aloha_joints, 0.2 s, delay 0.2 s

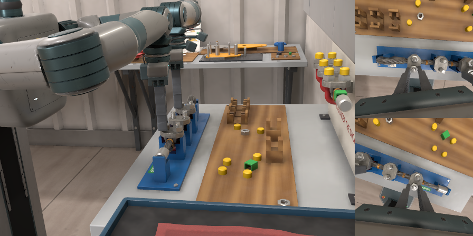R joints 97 27 -86 116 -82 94 -106, 502 -71 95, 0 0 -100, 27 -96 0, 26. L joints 97 34 -86 121 -81 94 -77, 491 119 94, 0 0 -100, 26 -96 0, 27. Torso joints 613. Camera 818 -1006 447, -27 91 -33, 96 26 -6
[1.688, 0.593, -1.494, 2.116, -1.420, 1.644, -1.342, 0.21, 1.690, 0.473, -1.499, 2.030, -1.423, 1.640, -1.844, 0.20, 0.613]

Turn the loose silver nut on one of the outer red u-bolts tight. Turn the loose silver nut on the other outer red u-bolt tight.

[1.644, 0.602, -1.440, 2.118, -1.438, 1.686, -2.347, 0.00, 1.739, 0.464, -1.563, 2.018, -1.400, 1.582, -0.852, 0.00, 0.612]
